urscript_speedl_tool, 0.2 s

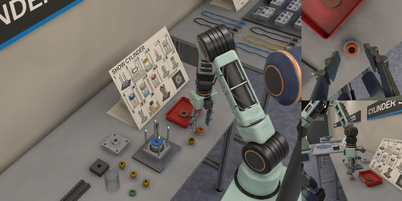R 204 1233 1202, 1 100 0, 90 -1 43, 60. Camera 1289, -1 67 74, 100 1 0

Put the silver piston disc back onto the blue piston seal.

speedl(in_tool([-0.003, -0.001, 0.069, 0.00, -0.01, 0.05]), a=5)
rq_move(145)
